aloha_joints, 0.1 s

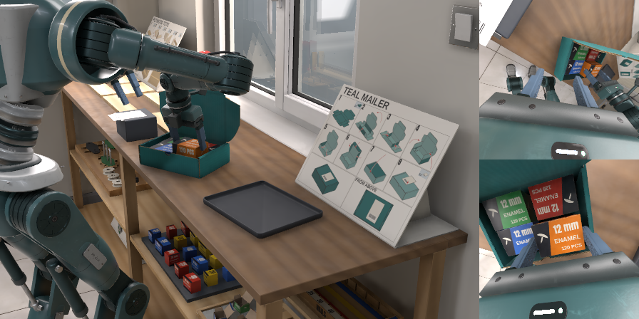R joints 69 39 -95 110 53 -75 74, 441 -134 83, 26 0 -96, 5 -100 1, 85. L joints 84 48 -98 99 105 -55 46, 473 123 175, 2 -51 -86, 5 -86 51, 58. Torso joints 396. Base. Camera -821 -1225 669, 76 55 -36, 58 -81 -1
[1.467, 0.839, -1.708, 1.724, 1.841, -0.956, 0.808, 0.53, 1.206, 0.687, -1.660, 1.917, 0.927, -1.302, 1.295, 0.77, 0.396, 0.000, 0.000, 0.000]

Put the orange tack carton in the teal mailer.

[1.467, 0.840, -1.708, 1.724, 1.841, -0.955, 0.808, 0.53, 1.185, 0.680, -1.666, 1.894, 0.905, -1.281, 1.290, 0.76, 0.397, 0.000, 0.000, 0.000]
